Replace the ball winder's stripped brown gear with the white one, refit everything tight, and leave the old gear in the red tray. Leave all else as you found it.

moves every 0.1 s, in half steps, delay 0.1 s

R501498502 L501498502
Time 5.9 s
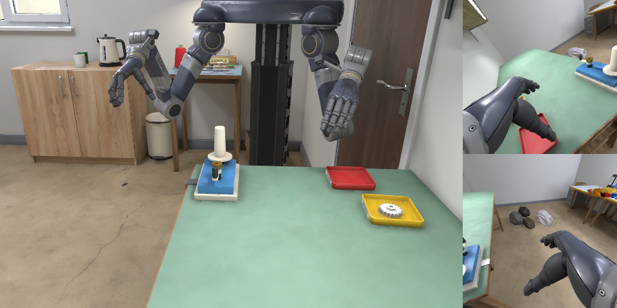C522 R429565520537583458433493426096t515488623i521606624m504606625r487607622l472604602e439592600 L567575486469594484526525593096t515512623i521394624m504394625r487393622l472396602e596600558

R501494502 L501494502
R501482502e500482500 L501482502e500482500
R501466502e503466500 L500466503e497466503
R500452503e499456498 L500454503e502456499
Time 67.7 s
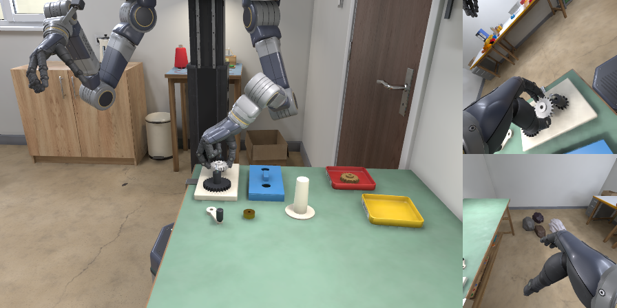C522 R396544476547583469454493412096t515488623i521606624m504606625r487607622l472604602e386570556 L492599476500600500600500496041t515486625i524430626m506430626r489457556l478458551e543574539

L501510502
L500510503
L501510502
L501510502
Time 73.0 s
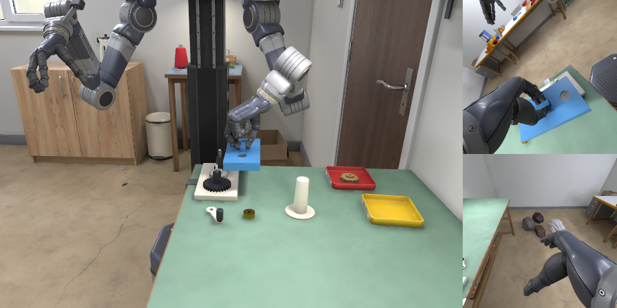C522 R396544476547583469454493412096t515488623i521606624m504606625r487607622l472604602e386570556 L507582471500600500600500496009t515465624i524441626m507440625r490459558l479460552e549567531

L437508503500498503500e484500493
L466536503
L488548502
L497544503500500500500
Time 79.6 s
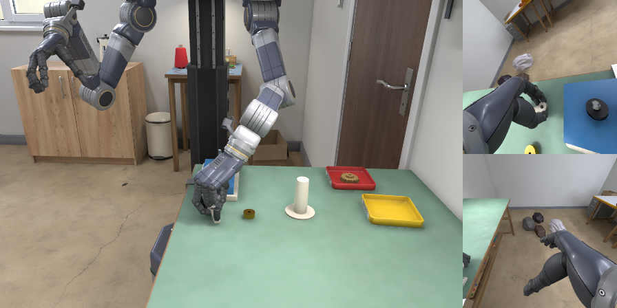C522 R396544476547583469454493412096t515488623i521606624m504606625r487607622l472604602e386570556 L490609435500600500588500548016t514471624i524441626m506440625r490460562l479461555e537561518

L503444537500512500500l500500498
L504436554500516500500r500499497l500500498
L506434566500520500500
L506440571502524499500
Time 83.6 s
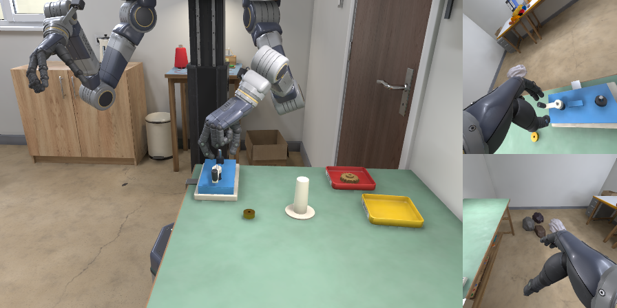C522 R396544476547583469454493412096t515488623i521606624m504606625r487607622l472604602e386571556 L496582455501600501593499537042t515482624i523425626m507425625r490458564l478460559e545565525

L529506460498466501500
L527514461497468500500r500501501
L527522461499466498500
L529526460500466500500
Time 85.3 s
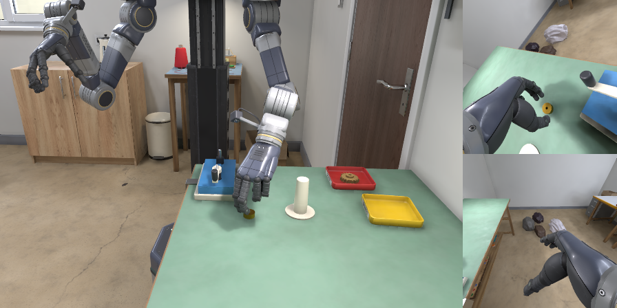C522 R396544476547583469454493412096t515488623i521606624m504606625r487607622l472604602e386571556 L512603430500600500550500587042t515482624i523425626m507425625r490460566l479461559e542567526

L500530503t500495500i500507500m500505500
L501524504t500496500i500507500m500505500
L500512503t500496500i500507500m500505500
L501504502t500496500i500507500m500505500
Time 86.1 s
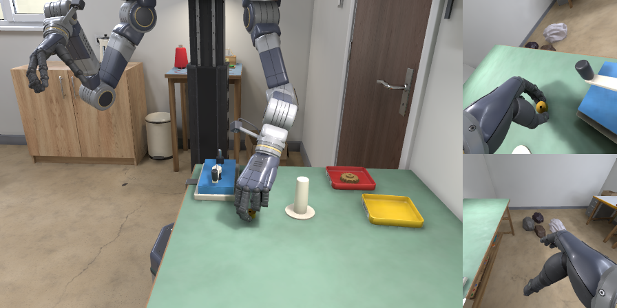C522 R396544476547583469454493412096t515488623i521606624m504606625r487607622l472604602e386571556 L512610431500600500550500587022t515475625i524439626m507436626r490460566l479461559e541568528

L501496502t501484497i499508498m499504498r500500497l500500497
L500488503l501500497
L500476503i499509497m500506497r500500497
L496460508500502500500r500500497l501499497
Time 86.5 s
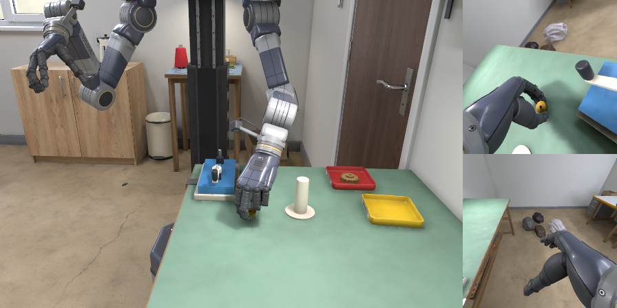C522 R396544476547583469454493412096t515488623i521606624m504606625r487607622l472604602e386571556 L512609431500600500550500587020t514473624i524439626m506436625r490460563l479461557e541568528

L489446518t502486496
L479434534500506500500r500500497l500500498
L469428550500510500500t502485496r500500497l500500498e509502508
L461430559500512500500t503483496i497510497m499507498l500500498
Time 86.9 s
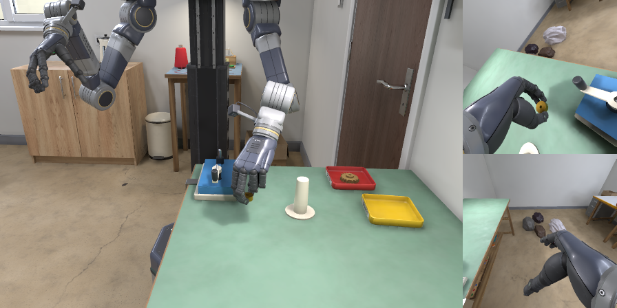C522 R396544476547583469454493412096t515488623i521606624m504606625r487607622l472604602e386571556 L510598434500600500552500586020t514473624i525440626m507437625r490460560l479460554e542568528

L458436565500514500500t503482495m499508497r500499498l500499498
L453446571502514499500t503481495i497511496
L451458576502514499500r499499499l500499499
L452482573503516500500r499499499l500499499
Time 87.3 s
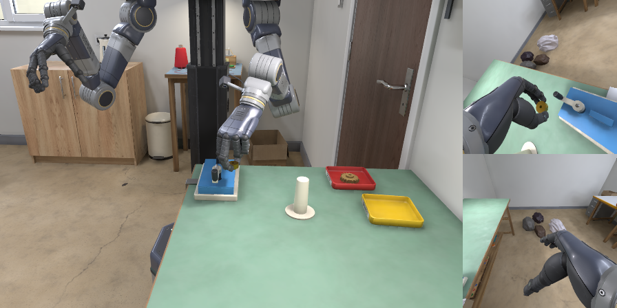C522 R396544476547583469454493412096t515488623i521606624m504606625r487607622l472604602e386570556 L501584448501600499560500580020t515473624i524439626m506437625r491459558l479460552e542570531

L458508565503514500500
L473526542500508500500
L489532518r500498499
L500520506
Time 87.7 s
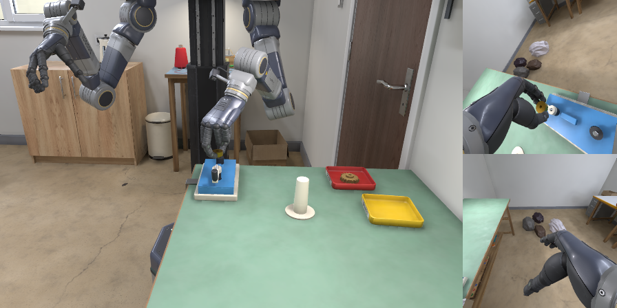C522 R396544476547583469454493412096t515488623i521606624m504606625r487607622l472604602e386570556 L492585461501600499567500575020t515473624i524440626m506437625r490458557l478459551e540574537

L501506502
hold
hold
L503500503501502502500
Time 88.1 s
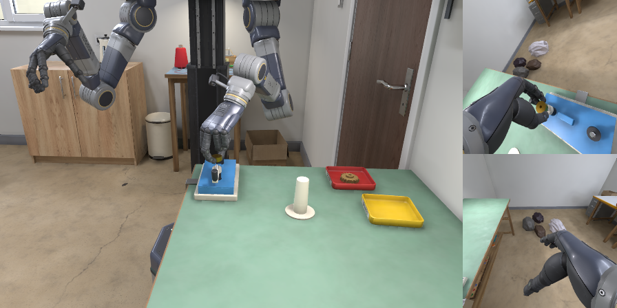C522 R396544476547583469454493412096t515488623i521606624m504606625r487607622l472604602e386570556 L492588461501600500567500575020t515473624i524440626m506437625r490457556l478459551e539575539

L503502503503500503500
L501504502
L501506502501500502500
L501508502
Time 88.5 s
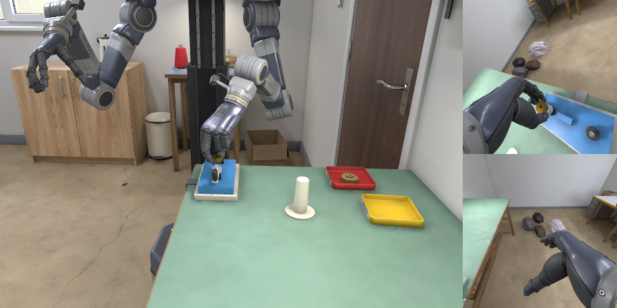C522 R396544476547583469454493412096t515488623i521606624m504606625r487607622l472604602e386570556 L492588461500600501567500575020t515473624i524440626m506437625r490457556l478459551e539575539

L501508502
L501510502
L501512502
L500508503
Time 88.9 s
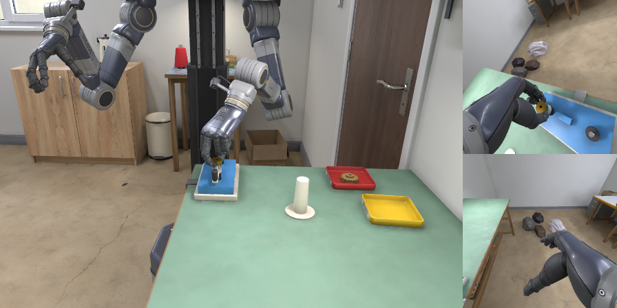C522 R396544476547583469454493412096t515488623i521606624m504606625r487607622l472604602e386570556 L492590461499600501567499574020t515473624i524440626m506437625r490457556l478459551e539575540

hold
hold
L501498502500514500500
L501498502500526500500
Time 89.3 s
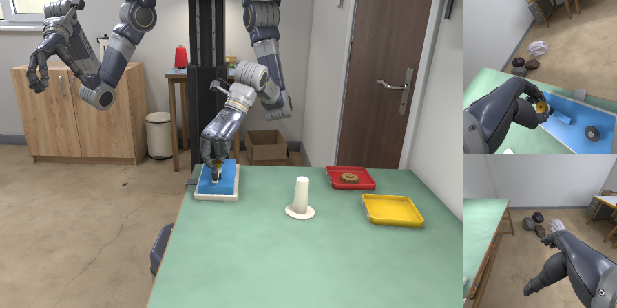C522 R396544476547583469454493412096t515488623i521606624m504606625r487607622l472604602e386570556 L492592461499600501567500574020t515473625i523440626m506437625r490457556l478459551e539576541

L501500502498530501500t501481495m500507498
L501500502497532500500
L501500502499532498500
L501500502500532500500
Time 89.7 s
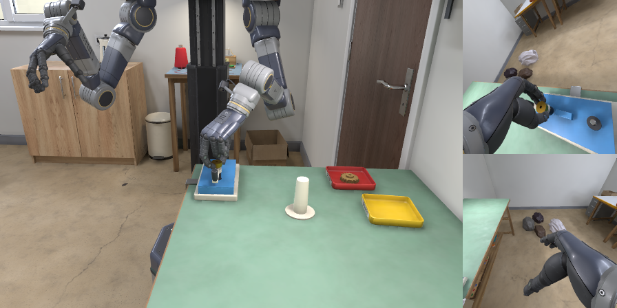C522 R396544476547583469454493412096t515488623i521606624m504606625r487607622l472604602e386570556 L492592461499600501579500561020t516473625i523440626m506438625r490457556l478459551e541574538

L501500502498532501500
L501500502498532501500
L501502502500532500500
L501502502500532500500t500486496i499508497m500504498
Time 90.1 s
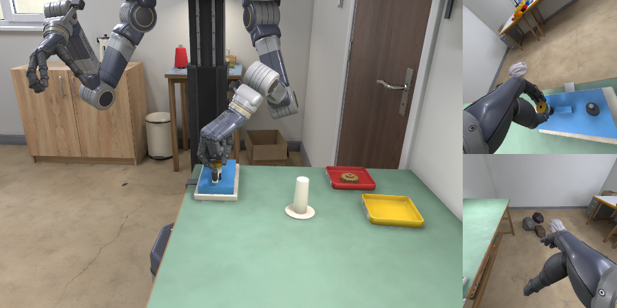C522 R396544476547583469454493412096t515488623i521606624m504606625r487607622l472604602e386570556 L492592461500600500593500537020t515473625i523440626m506438625r490457556l478459551e542571534

L500502500500528500500t500495499i500503499m500502499
L500502500500524500500t500501500i500499500m500499500
L500502500500514500500t500502500i499498500m500498500
L497500500t499503500i499497500m500496500
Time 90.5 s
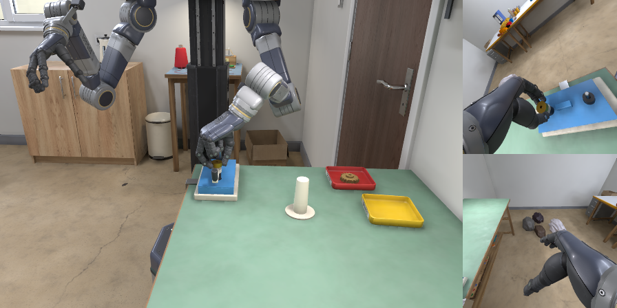C522 R396544476547583469454493412096t515488623i521606624m504606625r487607622l472604602e386570556 L492592461500600500599500516022t516475625i524439626m506437625r490457556l478459551e543568529

L490498501t499504500i500496500m500495500
L487498500t499505499i500490499m500493500r500502503l500500503
L490498501i500492499r500503504l500501503
Li500495500r500502506l501502506
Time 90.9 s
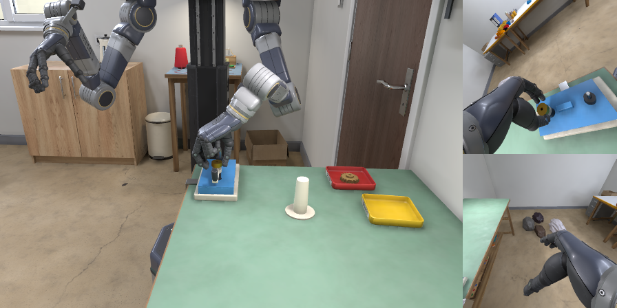C522 R396544476547583469454493412096t515488623i521606624m504606625r487607622l472604602e386570556 L490592461500600500599500514034t515482625i523433626m506432625r490457557l478459551e543567528

Lt499497499r500501503l500501504
Lt499496500r500500502l500500503
L500498500t499495500i500501500r500500502l500500502
L498498491t499494500
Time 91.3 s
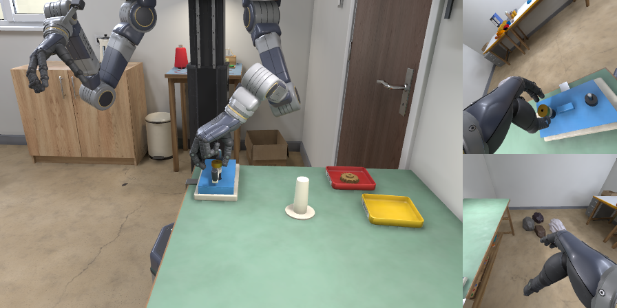C522 R396544476547583469454493412096t515488623i521606624m504606625r487607622l472604602e386570556 L490592461500600500599500514041t515484624i523428626m506429625r490460562l478460557e542567528

L493498482t499493500r500500502
L484500482r500500502l501500501
L478500487t499491499r500500502
L473498496t501490499
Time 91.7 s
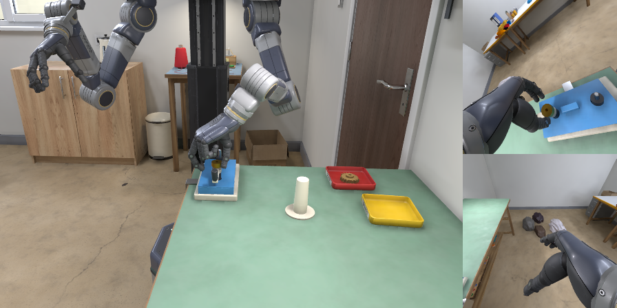C522 R396544476547583469454493412096t515488623i521606624m504606625r487607622l472604602e386570556 L488592458500600500599500514041t514484625i523429626m506429625r490460564l478460559e542565525

L472498508t503490499r500500501e498496494
L479498518t505491499
L485498526t507494499
L495500531500500500500t508499500
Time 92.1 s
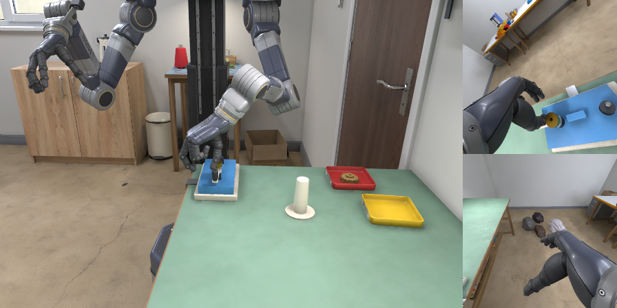C522 R396544476547583469454493412096t515488623i521606624m504606625r487607622l472604602e386571556 L483592457500600500599500514031t510475623i523429626m506429625r490460566l479460559e541565524

L505502530t507503501
L517502523t504506502
L523502515t502508502
L528502505t499509502
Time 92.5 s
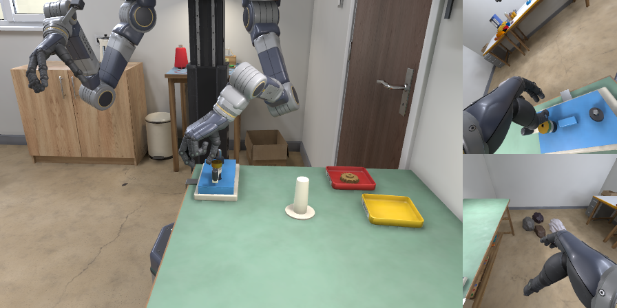C522 R396544477547583469454493412096t515488623i521606624m504606625r487607622l472604602e386571556 L483592463500600499599500514027t519471623i523429626m506429625r490460566l479460559e541568528

L529500497t497509501
L524500488t495508500
L517500480t493506500
L508498475t492504500
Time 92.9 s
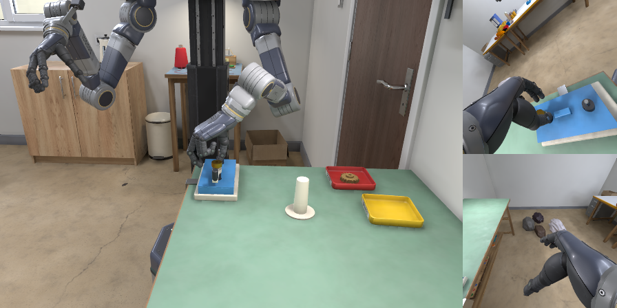C522 R396544477547583469454493412096t515488623i521606624m504606625r487607622l472604602e386570556 L488592463500600500599500514036t521480625i523429626m506429625r490460566l479460559e543568529

L496498474t492500500
L486498480t494497499
L480498488t497495499
L479498500t500494499
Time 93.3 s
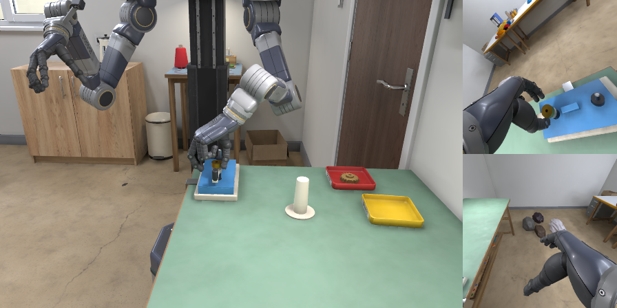C522 R396544476547583469454493412096t515488623i521606624m504606625r487607622l472604602e386570556 L488592458500600500599500514043t512486625i523429626m506429625r490460566l479460559e542565525

L478498508t502494500
L482498516t505492500
L485498523t508492500
L493500529t511493501
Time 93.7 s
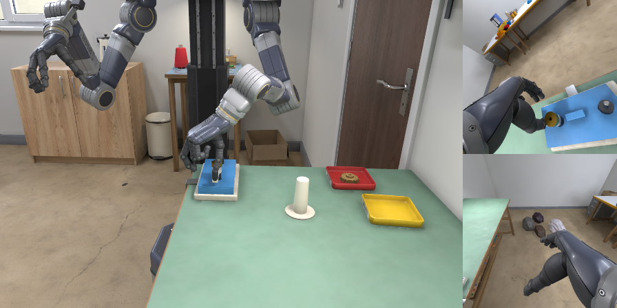C522 R396544476547583469454493412096t515488623i521606624m504606625r487607622l472604602e386570556 L484592457500600499599500514039t506483624i523429626m506429625r490460566l479460559e541565524

L502502533t514496501
L515502527t513502502
L526504518t509508502
L529504507t504510501
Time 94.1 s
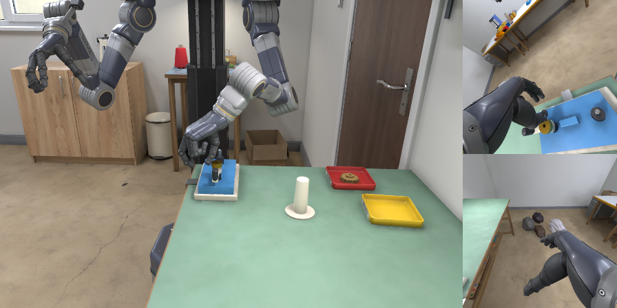C522 R395544477547583469454493412096t515488623i521606624m504606625r487607622l472604602e386571556 L483592462500600499599500513026t517470623i523429626m506429625r490460566l479460559e541567527

L527502495t500510501
L521500487t497508501
L514498483t494506501
L509498479t493504500
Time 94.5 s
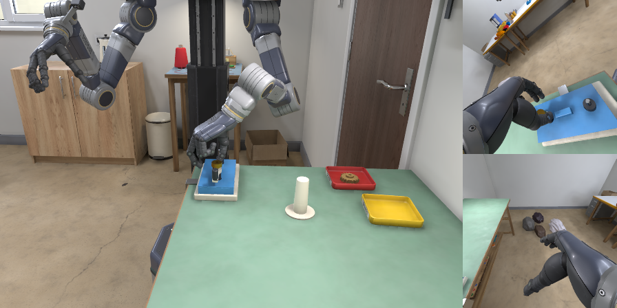C522 R396544476547583469454493412096t515488623i521606624m504606625r487607622l472604602e386570556 L488592462500600500599500514036t524480625i523429626m506429625r490460566l479460559e542568528

L499498477t491501500
L489500481t490497499
L481498487t491493499
L477498498t495490499
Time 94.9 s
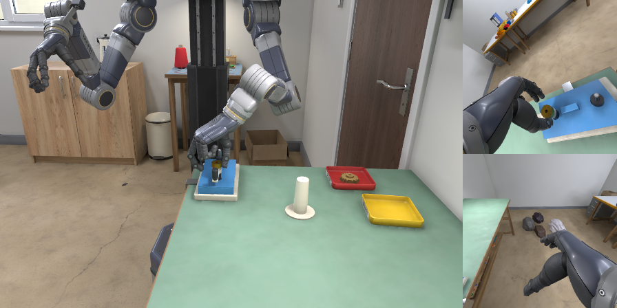C522 R396544476547583469454493412096t515488623i521606624m504606625r487607622l472604602e386570556 L488592458500600500599500514045t516489625i523429626m506429625r490460566l479460559e542566525

L477498507t499489499
L482498516t502489499
L485498523t506490499
L492500528t509492500
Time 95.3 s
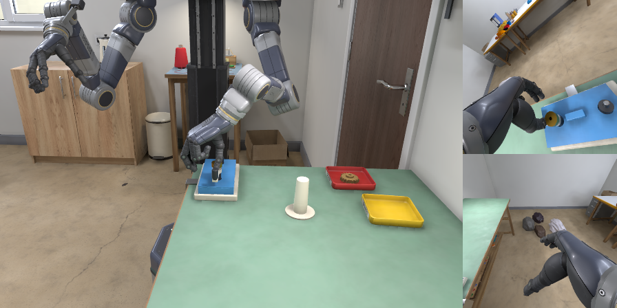C522 R396544476547583469454493412096t515488623i521606624m504606625r487607622l472604602e386570556 L484592458500600499599500514038t506482623i523429626m506429625r490460566l479460559e540565524

L502502530t512496501
L514502525t512502502
L523502517t509507502
L528504508t505511502
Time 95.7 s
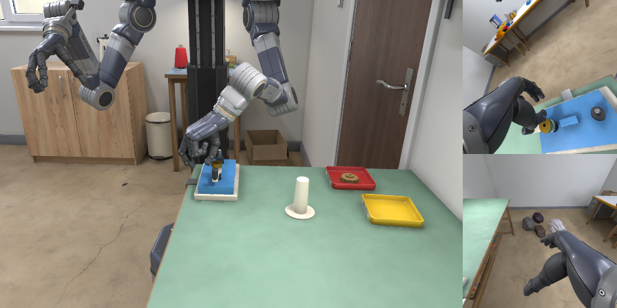C522 R396544477547583469454493412096t515488623i521606624m504606625r487607622l472604602e386571556 L483592462500600499599500513024t515468622i523429626m506429625r490460566l479460559e541568527

L527504498t501512502
L524502488t497513502
L519500482t494511501
L510500478t492508501
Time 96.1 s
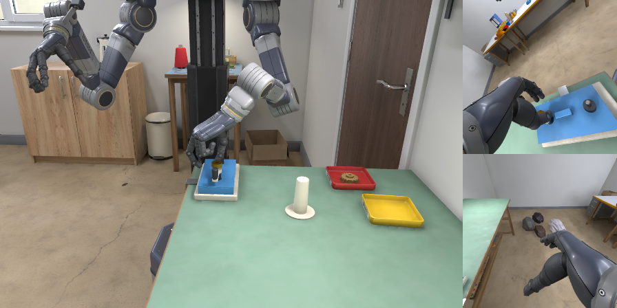C522 R396544477547583469454493412096t515488623i521606624m504606625r487607622l472604602e386570556 L487592463500600500599500514034t524478624i523429626m506429625r490460566l479460559e542568528

L501498476t491503500
L489498481t490499499
L482498489t493495499
L479498500t496492499
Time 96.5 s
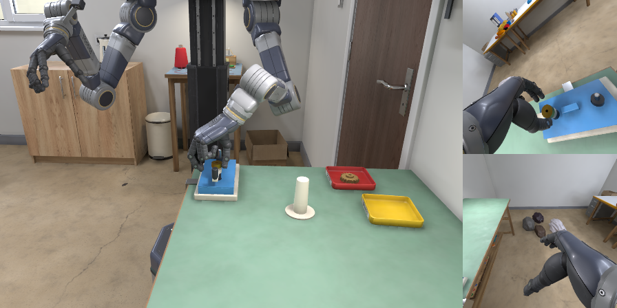C522 R396544476547583469454493412096t515488623i521606624m504606625r487607622l472604602e386570556 L488592458500600500599500514045t515489625i523429626m506429625r490460566l479460559e542566525

L478500508t499491500
L482500516t503491500
L485500523t506490500
L492500528t510492500
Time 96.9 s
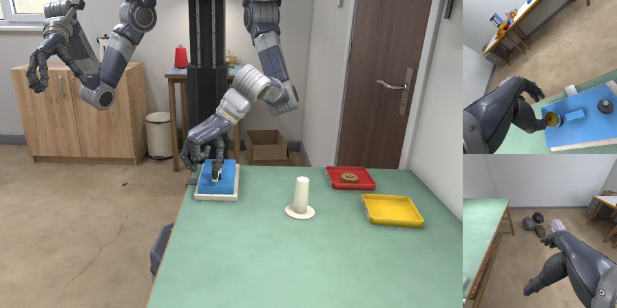C522 R396544476547583469454493412096t515488623i521606624m504606625r487607622l472604602e386570556 L484592458500600499599500514040t505484624i523429626m506429625r490460566l479460559e540565524

L500500531t514494501e510508515
L513502528t515500501e513508515
L524502519t512506502
L528504508t507509502
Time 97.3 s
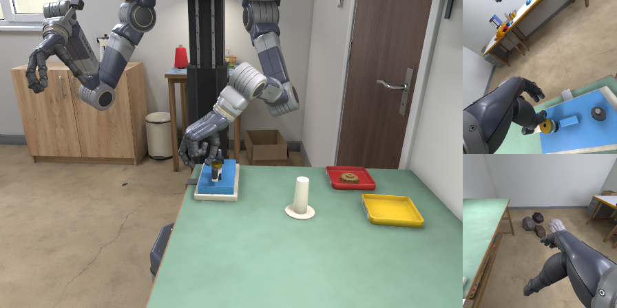C522 R395544477547583469454493412096t515488623i521606624m504606625r487607622l472604602e386570556 L483592462500600499599500513025t515469623i523429626m506429625r490460566l479460559e541567527

L529502497t502510502
L524502488t497510501
L515500484t495508501
L511498488t493506500
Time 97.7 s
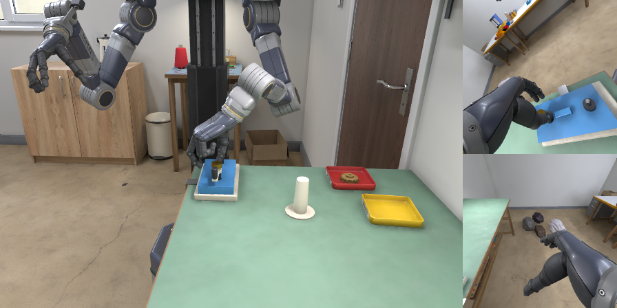C522 R396544476547583469454493412096t515488623i521606624m504606625r487607622l472604602e386570556 L488592463500600500599500514034t525478624i523429626m506429625r490460566l479460559e543568528

Lt492502500
Lt491499499
L500500500t492497499
Lt494495499
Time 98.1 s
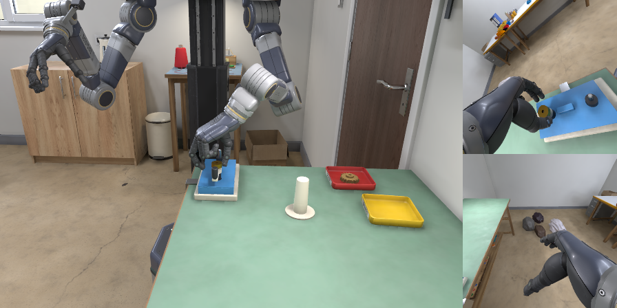C522 R396544476547583469454493412096t515488623i521606624m504606625r487607622l472604602e386570556 L489592461500600500599500514042t518485625i523429626m506429625r490460566l479460559e543567527

L496498493t495494500
L494498484t497493500
L489498483t498492499
L481498490t500491499
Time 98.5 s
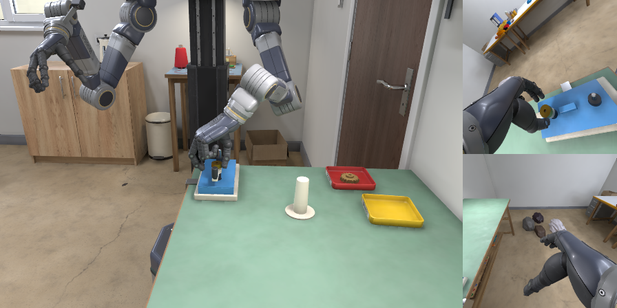C522 R396544476547583469454493412096t515488623i521606624m504606625r487607622l472604602e386570556 L489592459500600500599500514041t512485625i523429626m506429625r490460566l479460559e543566526

L477498498t502492499
L477498507t504492500
L480498517t506493500
L484500524t507495500
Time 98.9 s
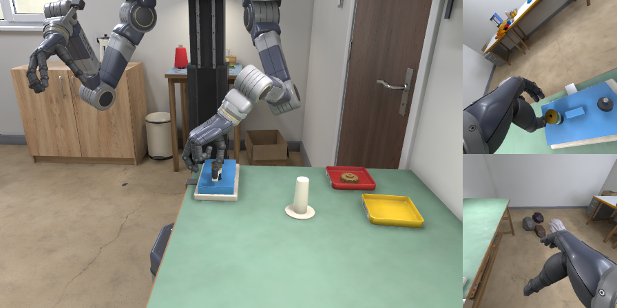C522 R396544476547583469454493412096t515488623i521606624m504606625r487607622l472604602e386570556 L485592457500600500599500514036t509479624i523429626m506429625r490460566l479460559e541565524

L493500529t509498500
L506502529t509502501
L517502523t508506501
L523502517t505509502
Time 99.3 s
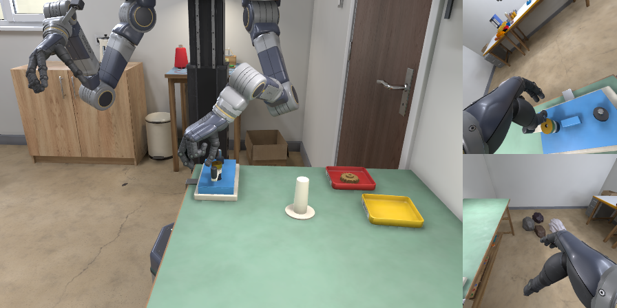C522 R396544477547583469454493412096t515488623i521606624m504606625r487607622l472604602e386570556 L482592461500600499599500514026t515470623i523429626m506429625r490460566l479460559e541567527

L526502506t502511502
L527502498t498511501
L524502488t495510501
L517500480t493508500
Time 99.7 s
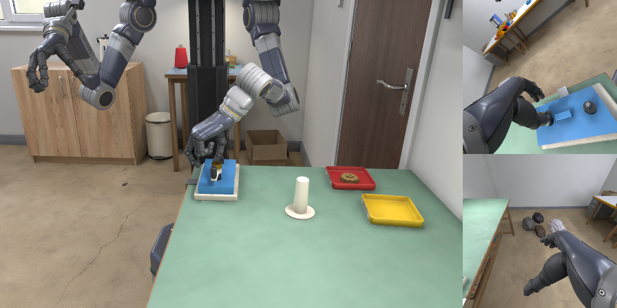C522 R396544477547583469454493412096t515488623i521606624m504606625r487607622l472604602e386570556 L487592463500600500599500514033t523477624i523429626m506429625r490460566l479460559e542568529

L509498477t491505500
L499498477t490500500
L489500483t493496500
L481498490t496494500
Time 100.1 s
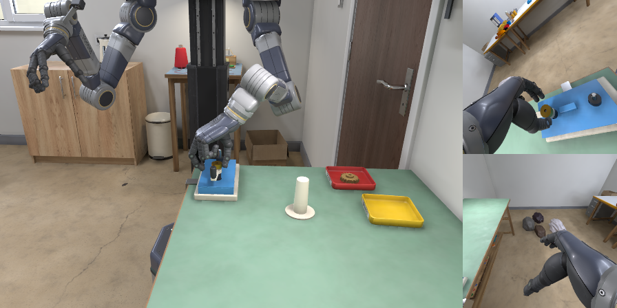C522 R396544476547583469454493412096t515488623i521606624m504606625r487607622l472604602e386570556 L489592459500600500599500514044t515487625i523429626m506429625r490460566l479460559e542566526

L479498500t499493500
L478498508t502493500
L482500516t504492500
L485500523t507492500
